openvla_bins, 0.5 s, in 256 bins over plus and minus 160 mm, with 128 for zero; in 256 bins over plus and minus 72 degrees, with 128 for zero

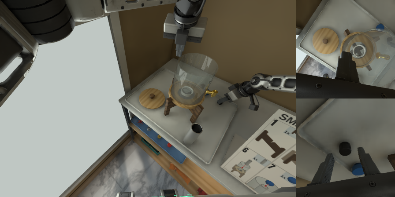R 419 6 668, -15 34 93, -90 35 -28, 49. L 114 -169 440, 10 36 93, 95 25 -20, 0. Base. Head -3 51. Camera 1331, 0 -62 -78

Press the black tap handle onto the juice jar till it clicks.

126 136 143 128 128 128 90 128 128 128 128 128 128 0 128 128 128 128 128
